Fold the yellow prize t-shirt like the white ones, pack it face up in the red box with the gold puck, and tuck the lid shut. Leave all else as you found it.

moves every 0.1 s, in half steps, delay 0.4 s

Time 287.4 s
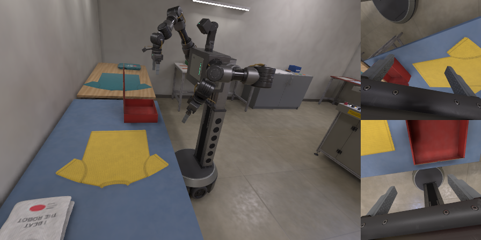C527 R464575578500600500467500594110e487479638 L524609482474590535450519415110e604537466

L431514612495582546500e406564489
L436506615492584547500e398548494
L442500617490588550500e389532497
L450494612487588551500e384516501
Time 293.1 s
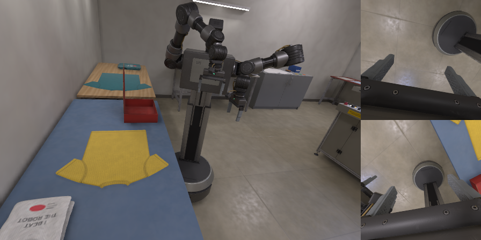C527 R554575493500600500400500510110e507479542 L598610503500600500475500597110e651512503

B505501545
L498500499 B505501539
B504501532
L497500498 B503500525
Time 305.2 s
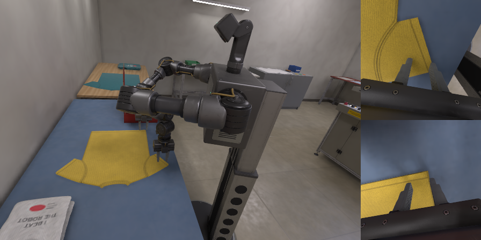C527 R454667528500600500597500525037e485560565 L496667451500600500597500525037e462564413

R501504498 L500504500
R500508500 L501508498
R500512500 L501514498
R500516500 L499516497
R500518500 L499518497
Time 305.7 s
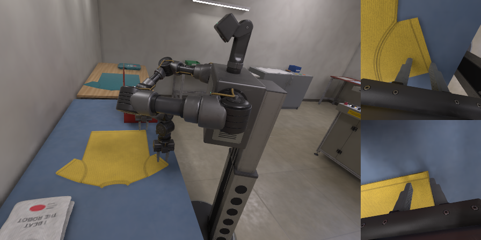C527 R454668528500600500597500525037e485560565 L495667451500600500597500525037e462564413

R500516500 L499516497
R500512500 L501512498
R502506501500500500497 L500506500500500500497
R503504499
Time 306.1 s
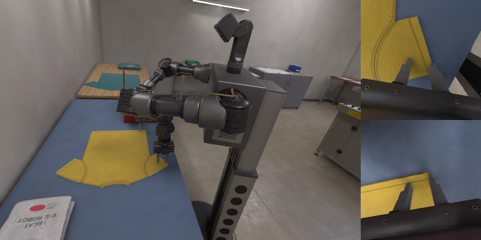C527 R454670528500600500597500525037e485561564 L496670451500600500597500525037e462566413

hold
hold
hold
hold
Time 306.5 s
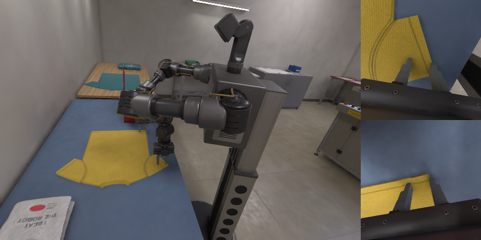C527 R454672528500600500597500525034e485563564 L496672450500600500597500525037e462568412

hold
R500504500500500500497 L498504499500500500497
R498504499500500500492 L497504498500500500492
R497504498
R498504499499500497496 L495504497500500500496
R497504498
R497504498500500500496 L494504499499500502495
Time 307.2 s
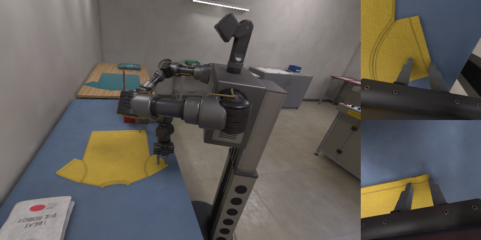C527 R454672528499600500597501525031e485563564 L496672450500600500597500525027e462568412

R496504500500500500500 L494504499
R497504501500500500495 L494504499500500500495
R496504500 L492504498
R497504498501500498496 L492504498500500500496
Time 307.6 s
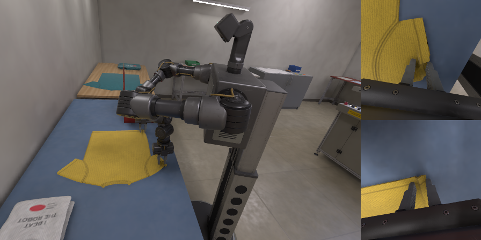C527 R453672528500600500597500525019e484563563 L495672450500600500597500525018e462568411

R497502498
R497502498500498500497 L494502499499500502497
R496504500 L494502499
R496504500500500500500 L494504499
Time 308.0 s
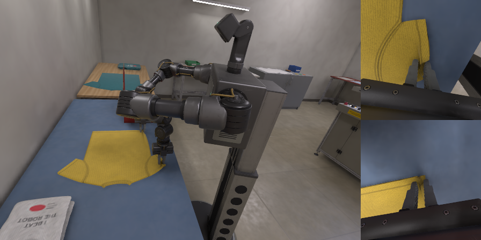C527 R452672528499600500597501525010e484563563 L494672450500600500597500525010e461568411

R496502500 L495502497
R495502497 L495502497
L494504499
hold
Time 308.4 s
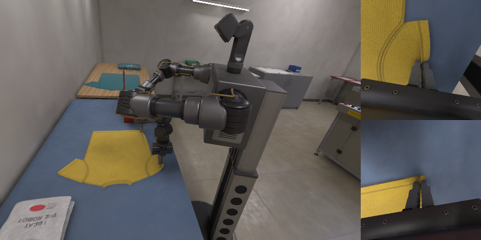C527 R452672528500600500597500526006e484563563 L494672450500600500597500525005e461568411

hold
L498502499
hold
hold
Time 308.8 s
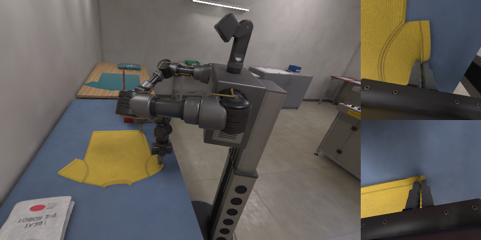C527 R451672527500600500597500525006e483563562 L493672450500600500597500525005e461568410

hold
R499500502 L497496498
R497498501 L492490498
R496494500 L489480498
R494490499 L488472497
R494486499 L484462495
R494484499 L478458494
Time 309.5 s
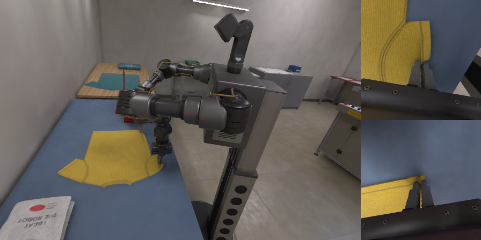C527 R451672527500600500597500525005e483563562 L493671449500600500597500525005e461568410

R492484498 L475456494
R490484496 L474458493
R489486495 L472462492
R489486495 L470464491
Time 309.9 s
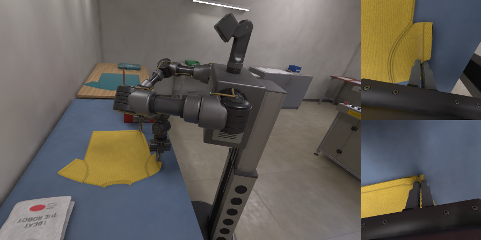C527 R450670527500600500597500525005e483562562 L490665449499600500597501525005e460563409

R489486495 L469464490501500498500
R490488496501500498500 L469466493
R489488498 L466466491500500496500
R488488497504500498500 L464468490501500494500
